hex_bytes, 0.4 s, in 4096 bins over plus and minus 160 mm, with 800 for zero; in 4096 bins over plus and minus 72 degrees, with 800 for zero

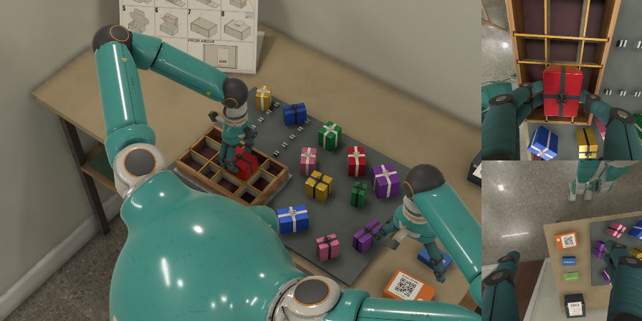R 259 1340 844, 0 100 0, -72 0 70, 126, tips 0 -75 146, 12 74 147, -12 74 147. L -98 1524 1270, 0 100 -1, 63 1 78, 48, tips 0 33 145, 12 -32 146, -12 -32 147. Base. Camera 1620, -5 77 64, 100 6 0

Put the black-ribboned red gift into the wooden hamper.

80080080080080080000080080080080080080080080080080B7F58D07F1803800BC8800800800800800800800800800800800800
